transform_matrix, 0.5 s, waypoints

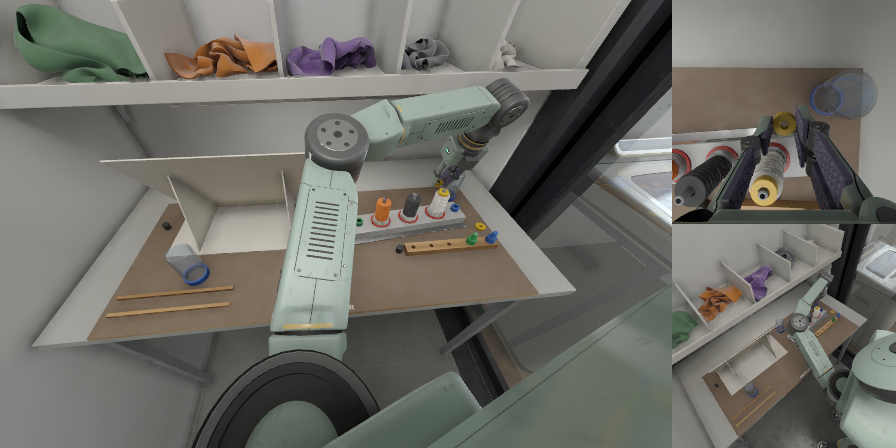R 603 -538 911, 30 -6 -95, -30 -95 -3, 26. Base. Head -24 47. Camera 229 -32 1308, 62 -28 -73, -41 -91 0
matrix: 0.905 -0.303 0.299 0.603 -0.299 -0.952 -0.060 -0.538 0.303 -0.035 -0.952 0.911; gripper: 0.026
base: 0.000 0.000 0.000
head: -0.421 0.821

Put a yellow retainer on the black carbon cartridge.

matrix: 0.879 -0.466 0.098 0.554 -0.465 -0.885 -0.035 -0.474 0.103 -0.015 -0.995 0.965; gripper: 0.020
